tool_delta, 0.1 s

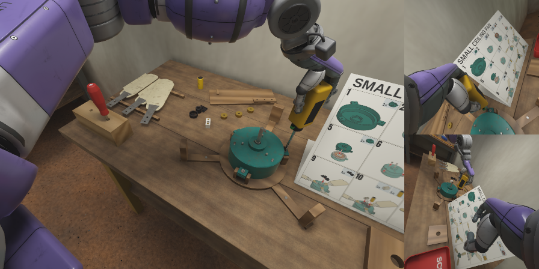R 478 168 55, 0 100 1, -34 0 94, 16, tips 17 25 106, 17 69 108, 6 44 74, -10 40 66. L 238 270 343, 4 100 -6, -93 1 -36, 36, tips 16 -20 125, 21 -71 125, 4 -70 125, -12 -66 121. Base. Head 32 47. Camera 490, 0 73 68, 100 0 0

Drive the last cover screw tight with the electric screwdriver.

R500500500500500500501t500500500i500500500m500500500r500500500 L500500503497501544485t501471492i499517496m500509498r501502500 B500500500
